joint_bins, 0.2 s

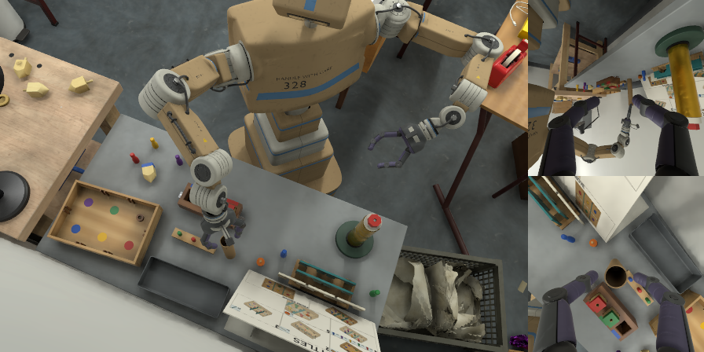R joints -32 142 26 88 -54 32 -142, 485 -423 1000, 26 1 -97, 9 -100 1, 52, tips 0 -35 146, 0 34 146. L joints 85 52 -75 109 -47 28 -21, 394 99 981, -1 -86 -52, 100 -1 0, 48, tips 0 32 146, 0 -32 146. Torso joints 422. Base. Camera 737 -425 2100, -33 14 -93, 35 94 2

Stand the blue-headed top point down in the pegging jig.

139 131 126 128 121 137 127 104 128 128 128 128 128 128 128 128 128 128 128 128 128 98 128 128 128 128 128 128 128 128 128 128
